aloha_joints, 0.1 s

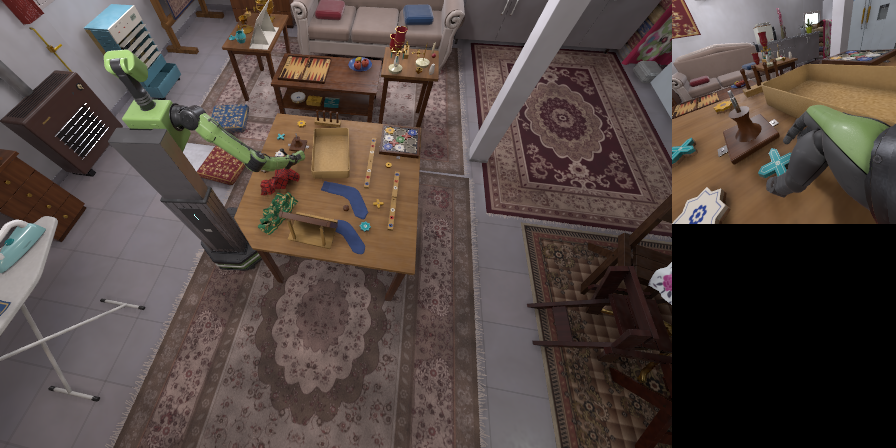R joints -27 49 65 10 114, 347 -547 40, 56 38 -74, 55 -83 0, 39, tips 15 9 125, 15 83 125, 7 43 74, -10 40 66. Torso joints 793. Base. Camera -983 -947 1482, 49 6 -87, 6 -100 -3
[-0.468, 0.859, 1.129, 0.173, 1.987, 0.41, 0.015, 0.009, 0.125, 0.015, 0.083, 0.125, 0.007, 0.043, 0.074, -0.010, 0.040, 0.066, 0.793, 0.000, 0.000, 0.000]

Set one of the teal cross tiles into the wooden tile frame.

[-0.409, 0.801, 1.095, 0.133, 1.949, 0.35, 0.015, 0.012, 0.125, 0.015, 0.078, 0.125, 0.007, 0.043, 0.074, -0.010, 0.040, 0.065, 0.793, 0.000, 0.000, 0.000]
